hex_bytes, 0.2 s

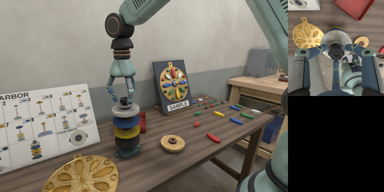R -76 189 517, 0 100 0, 100 0 0, 54, tips 0 -35 146, 30 18 146, -31 18 146. Base. Camera 440, 0 33 94, 100 1 0

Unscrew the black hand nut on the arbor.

800800800800800800B3C80087A7FE79F7C97FC85F7BE7FD800800800
